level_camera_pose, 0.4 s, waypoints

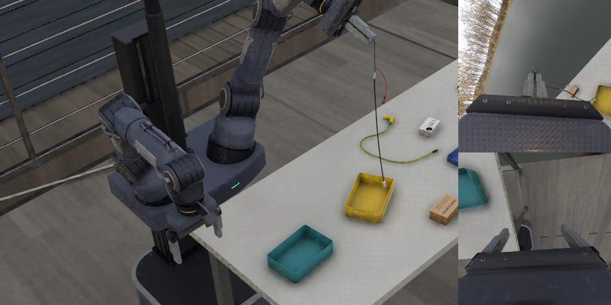R -198 1169 1176, 0 100 0, -78 0 -63, 110. L 240 807 1444, 59 36 -72, -53 85 0, 3. Camera 1329, -6 61 79, 99 11 0
R450792544500600500422500437110 L560702611559536428447585500003

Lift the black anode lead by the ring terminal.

L560702611559537428447585500000
